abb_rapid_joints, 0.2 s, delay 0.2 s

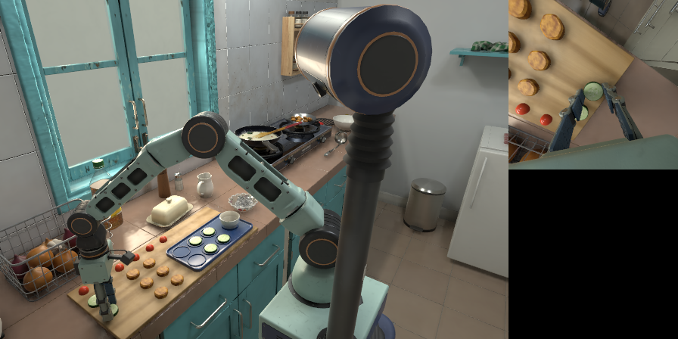R joints -25 43 13 88 -11 50 -6, 493 305 38, 0 0 -100, -73 68 0, 43. Torso joints 319. Base. Camera -209 618 750, 52 -74 -42, -82 -58 0
MoveAbsJ [-24.6,42.6,12.9,88.5,-11.5,50.3,-5.7], vmax, fine, tool0;
g_MoveTo 43.4;
Set_torso [318.7];
Set_base [0.0,0.0,0.0];

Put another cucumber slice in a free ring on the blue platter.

MoveAbsJ [-24.3,41.5,13.1,88.5,-11.2,51.3,-6.0], vmax, fine, tool0;
g_MoveTo 43.3;
Set_base [0.0,-0.1,0.0];
